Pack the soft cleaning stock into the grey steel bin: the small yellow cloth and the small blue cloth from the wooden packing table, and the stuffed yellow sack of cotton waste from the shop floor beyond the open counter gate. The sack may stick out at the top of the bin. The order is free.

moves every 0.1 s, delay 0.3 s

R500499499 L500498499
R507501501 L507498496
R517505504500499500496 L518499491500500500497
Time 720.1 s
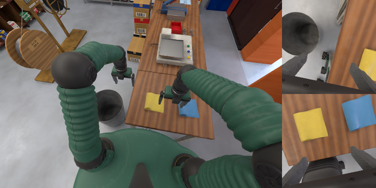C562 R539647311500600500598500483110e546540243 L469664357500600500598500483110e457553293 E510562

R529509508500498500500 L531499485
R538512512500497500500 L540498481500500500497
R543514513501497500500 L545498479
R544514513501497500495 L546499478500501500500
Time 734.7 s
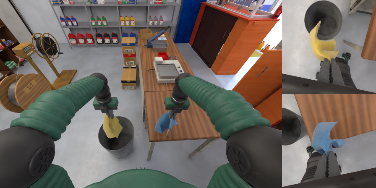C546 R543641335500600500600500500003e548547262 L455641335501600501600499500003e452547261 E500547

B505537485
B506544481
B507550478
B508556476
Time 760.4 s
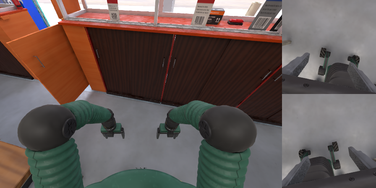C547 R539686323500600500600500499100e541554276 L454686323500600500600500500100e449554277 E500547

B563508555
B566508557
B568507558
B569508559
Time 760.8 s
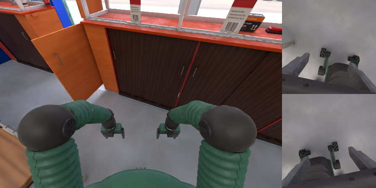C547 R539686323500600500600500500100e541554276 L454686323500600500600500500100e449554277 E500547

B571508560
B572508561
B572509562
B573509562
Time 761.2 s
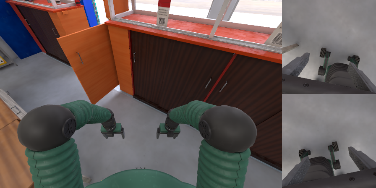C547 R539686323500600500600500500100e541554276 L454686323500600500600500500100e448554276 E500547

B573509562
B573509563
B573509562
B572508561
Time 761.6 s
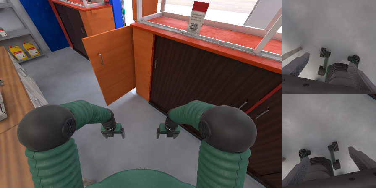C547 R539686323500600500600500500100e541554276 L454686323500600500600500500100e448554276 E500547

B571508561
B570508560
B568508558
B566508556
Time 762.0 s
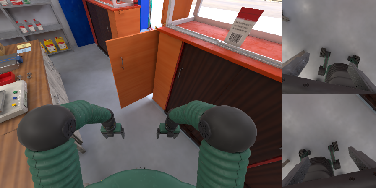C547 R539686322500600500600500500100e541554276 L454686323500600500600500500100e449554276 E500547

B564508555
B562507553
B559506550
B556506548
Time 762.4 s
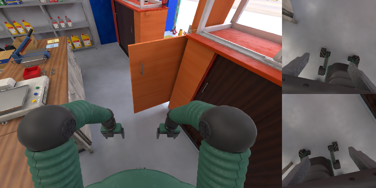C547 R539686322500600500600500499100e541554276 L454686323500600500600500500100e449554276 E500547

B553506545
B550505542
B546505540
B542504537
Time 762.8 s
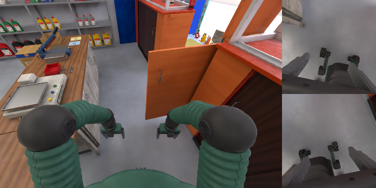C547 R539686322500600500600500499100e541554275 L454686323500600500600500500100e449554276 E500547

B539503533
B535503529
B531503526
B526503523
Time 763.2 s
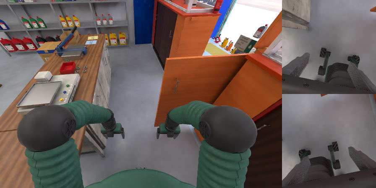C547 R539686322500600500600500499100e541554275 L454686322500600500600500500100e449554276 E500547

B522502519
B517501515
B513501511
B508501507
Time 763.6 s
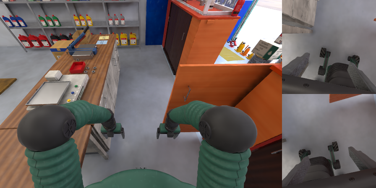C547 R539686322500600500600500499100e541554275 L454686322500600500600500500100e449554276 E500547

B504500503
hold
hold
hold
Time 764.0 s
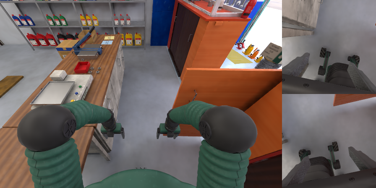C547 R539686322500600500600500499100e542554275 L454686322500600500600500500100e449554276 E500547

hold
hold
B502500500
B506500500
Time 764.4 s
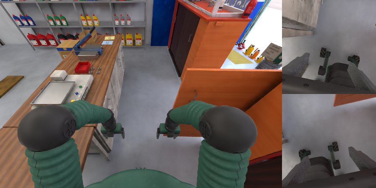C547 R539686323500600500600500499100e542554276 L454686323500600500600500500100e449554276 E500547

B511500500
B515500500
B520500500
B525501500
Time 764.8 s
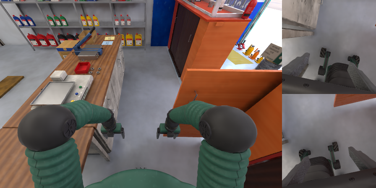C547 R539686323500600501600500499100e542554276 L454686323500600500600500500100e449554276 E500547

B530501500
B534500500
B538500500
B542501500
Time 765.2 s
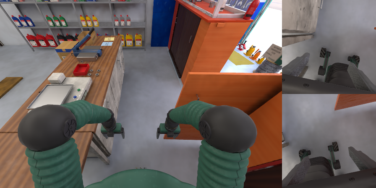C547 R539686323500600501600500499100e541554275 L454686323500600500600500500100e449554275 E500547

B546501500
B550501500
B553500500
B556500499
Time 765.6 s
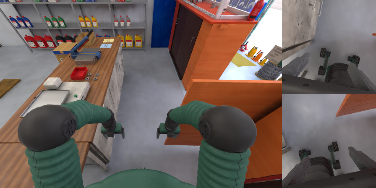C547 R539686323500600501600500499100e541554274 L454686323500600500600500500100e449554274 E500547

B560501499
B562501500
B564501500
B567501500
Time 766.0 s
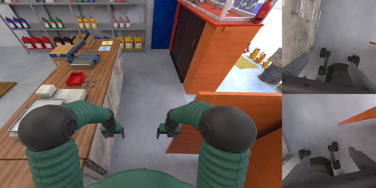C547 R539686323500600500600500499100e542554273 L454686323500600500600500500100e449554273 E500547

B569501500
B570501500
B572501500
B573501500
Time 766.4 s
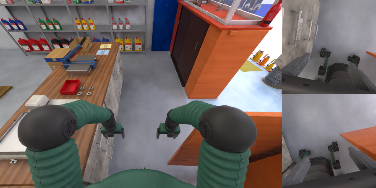C547 R539686323500600501600500499100e542554272 L454686323500600500600500500100e449554273 E500547

B573501500
B573501500
B573501499
B573501499
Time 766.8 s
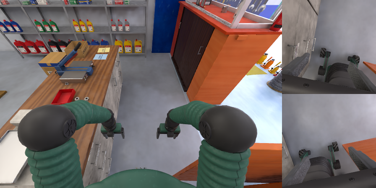C547 R539686323500600500600500499100e542554272 L454686323500600500600500500100e449554272 E500547

B572501500
B571501500
B570501500
B569501500
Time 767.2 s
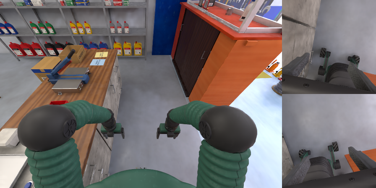C547 R539686323500600500600500499100e542554272 L454686323500600500600500500100e449554272 E500547

B567501500
B565501500
B562501500
B559501500
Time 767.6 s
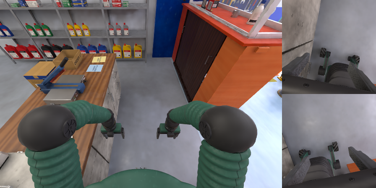C547 R539686322500600500600500499100e542554272 L454686323500600500600500500100e449554272 E500547

B556501499
B553500499
B550500500
B546501500
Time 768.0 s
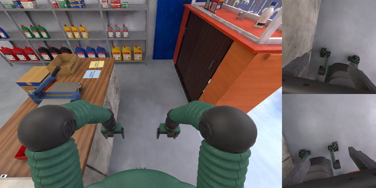C547 R539686322500600500600500499100e542554272 L454686323500600500600500500100e449554273 E500547

B542501500
B538500500
B533500500
B529501500
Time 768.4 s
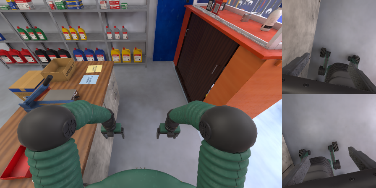C547 R539686322500600500600500499100e541554273 L454686322500600500600500500100e449554273 E500547

B525501500
B520500500
B515500500
B510500500
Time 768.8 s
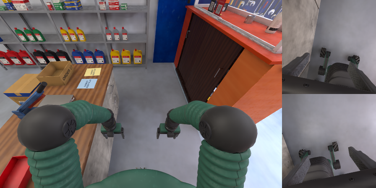C547 R539686322500600500600500499100e541554274 L454686323500600500600500500100e449554275 E500547

B506500500
B503500499
B504497493
B508494486
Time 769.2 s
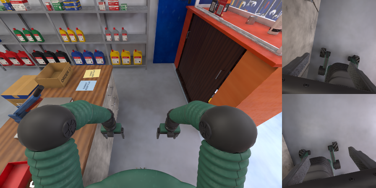C547 R539686322500600500600500499100e542554275 L454686322500600500600500500100e449554276 E500547

B513490478
B518486470
B523483463
B528480456
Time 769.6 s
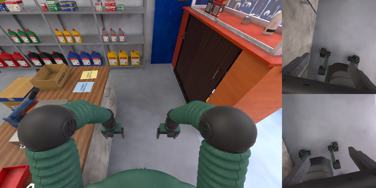C547 R540685323500600501600500499100e542554276 L455686323500600500600500500100e449554276 E500547

B532477450
B535474444
B538471438
B541469433
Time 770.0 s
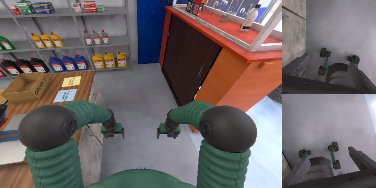C547 R540686323500600501600500499100e540554275 L455686323500600500600500500100e448554274 E500547

B543467429
B545465425
B547463422
B548462420
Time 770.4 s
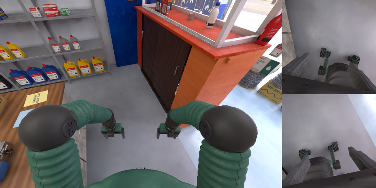C547 R540686323500600500600500499100e540554275 L455686323500600500600500500100e447554273 E500547

B549462419
B549461419
B549461419
B549462420
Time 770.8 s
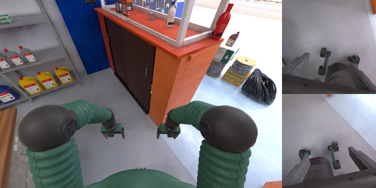C547 R540686322500600500600500499100e539554274 L455686323500600500600500500100e447554272 E500547

B547463422
B545464425
B544466428
B542468431
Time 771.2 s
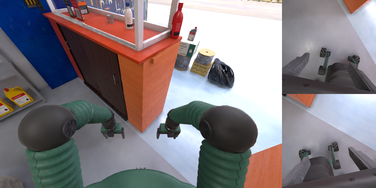C547 R540686322500600500600500499100e539554274 L455686323500600500600500500100e447554272 E500547

B539471436
B535473442
B532476448
B528479454
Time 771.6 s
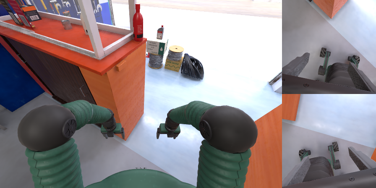C547 R539686322500600500600500499100e539554274 L454686322500600500600500500100e447554272 E500547

B524483461
B520486468
B516489476
B510492484
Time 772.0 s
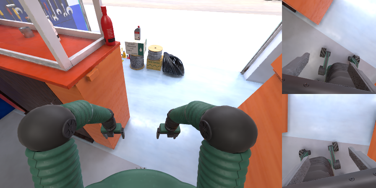C547 R539686322500600500600500500100e539554274 L454686322500600500600500500100e447554274 E500547

B505496491
B503499497
B505500500
B509499500
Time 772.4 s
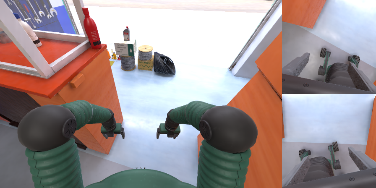C547 R539686322500600500600500499100e540554275 L454686322500600500600500500100e448554275 E500547

B514498500
B520496500
B525495499
B530495499
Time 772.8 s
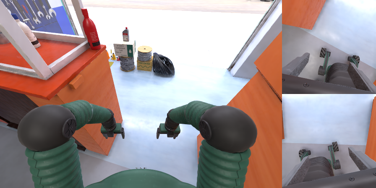C547 R539686323500600501600500500100e542554276 L454686323500600500600500500100e450554276 E500547

B535495498
B539494498
B543493498
B547492498
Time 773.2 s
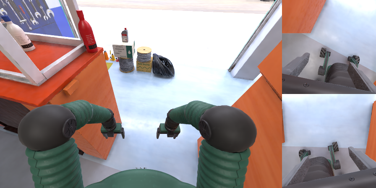C547 R539686323500600501600500499100e541554274 L454686323500600500600500500100e449554275 E500547

B551491498
B555490497
B558490497
B561490497
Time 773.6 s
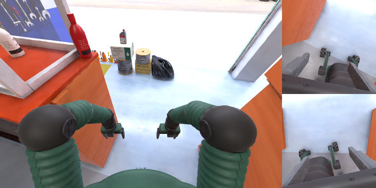C547 R539686323500600501600500499100e541554274 L454686323500600500600500500100e449554274 E500547

B564489497
B566489497
B567489497
B569488496
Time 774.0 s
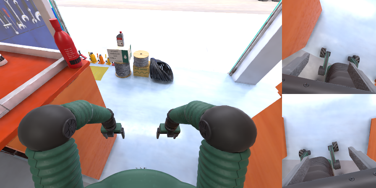C547 R539686323500600500600500499100e541554273 L454686323500600500600500500100e449554273 E500547

B571488496
B572488497
B572488497
B572488496
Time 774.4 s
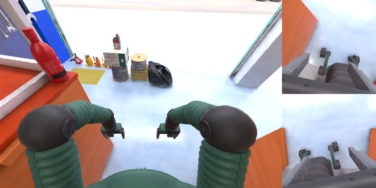C547 R539686323500600500600500499100e541554272 L454686323500600500600500500100e449554273 E500547

B571488496
B571488497
B570488497
B569488497
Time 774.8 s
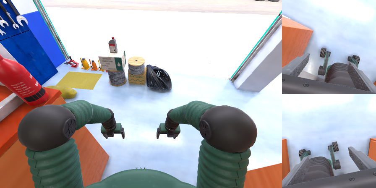C547 R539686322500600500600500499100e541554272 L454686323500600500600500500100e449554272 E500547

B567488497
B565489497
B563490497
B560490497
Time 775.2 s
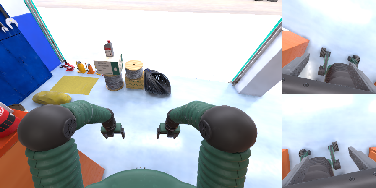C547 R539686322500600500600500499100e541554272 L454686323500600500600500500100e449554272 E500547

B556490497
B553491497
B550492497
B546492498
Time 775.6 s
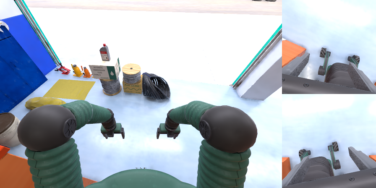C547 R539686322500600500600500499100e541554272 L454686322500600500600500500100e449554273 E500547

B542493498
B538494498
B533494499
B528495499
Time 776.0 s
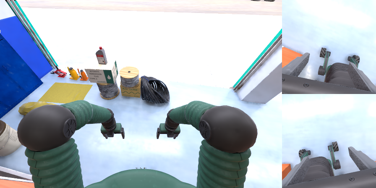C547 R539686322500600500600500499100e541554273 L454686322500600500600500500100e449554273 E500547

B523496499
B518497499
B513498499
B508499499
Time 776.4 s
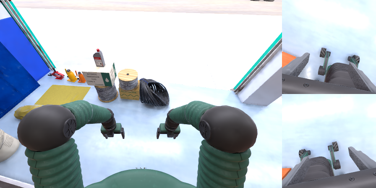C547 R539686322500600500600500499100e541554274 L454686322500600500600500500100e449554275 E500547

B504499500
B504498505
B508494512
B514490520
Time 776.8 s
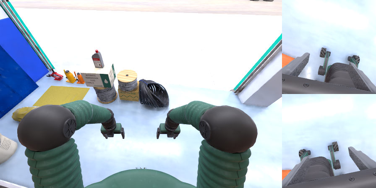C547 R539686322500600500600500499100e541554275 L454686322500600500600500500100e449554276 E500547

B520486528
B526483536
B531480544
B537477551
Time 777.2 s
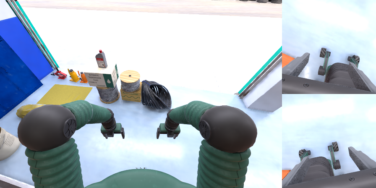C547 R540686323500600501600500499100e542554275 L455686323500600500600500500100e450554276 E500547

B542474557
B546471563
B550469568
B553468572
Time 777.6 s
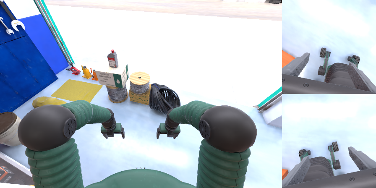C546 R539686323500600501600500499100e542554273 L455686323500600500600500500100e449554276 E500547

B555467576
B558465578
B559464579
B559464581
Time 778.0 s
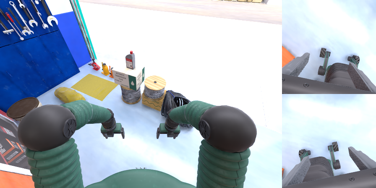C547 R539686323500600500600500500100e541554272 L454686323500600500600500500100e448554275 E500547

B560465581
B559465579
B557466577
B555467575
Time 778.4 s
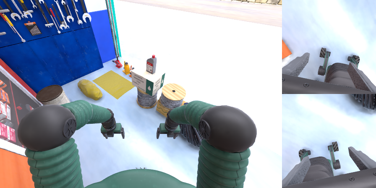C547 R539686323500600500600500500100e540554272 L454686323500600500600500500100e448554275 E500547

B553468572
B549470567
B545472561
B540474555
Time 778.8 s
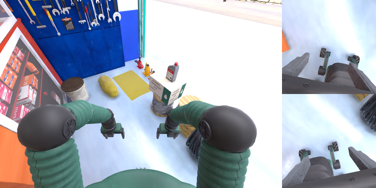C547 R539686323500600500600500500100e540554272 L454686323500600500600500500100e448554275 E500547

B536477549
B531481543
B525484535
B519487527
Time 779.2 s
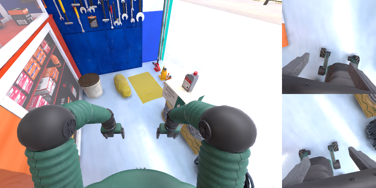C547 R539686322500600500600500500100e540554273 L454686323500600500600500500100e448554275 E500547

B513491518
B507495510
hold
hold
